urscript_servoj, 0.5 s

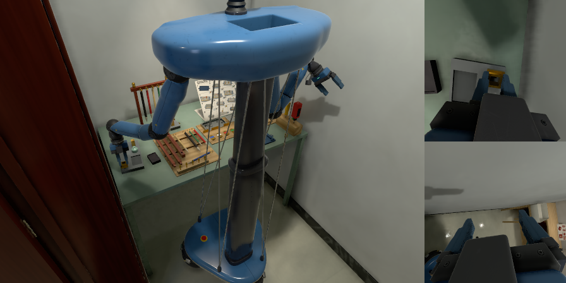R joints 80 10 133 -45 -107 -32, -2 -635 1223, -61 -47 -64, -71 -3 70, 94. L joints 34 18 65 -10 -95 138, 406 480 866, -27 4 -96, 15 99 -1, 27. Torso joints 822. Base. Camera -793 554 1851, 69 -38 -61, -49 -87 -1
servoj([1.4043, 0.1735, 2.3175, -0.7885, -1.8681, -0.5540]) # right
rq_move(0) # right
servoj([0.5868, 0.3217, 1.1391, -0.1789, -1.6641, 2.4002]) # left
rq_move(181) # left
set_torso([0.822])
set_base([0.000, 0.000, 0.0000])

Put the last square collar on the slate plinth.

servoj([1.4052, 0.1731, 2.3177, -0.7876, -1.8675, -0.5542]) # right
servoj([0.5891, 0.3176, 1.1350, -0.1778, -1.6518, 2.4023]) # left
rq_move(255) # left
set_base([0.000, 0.000, -0.0001])
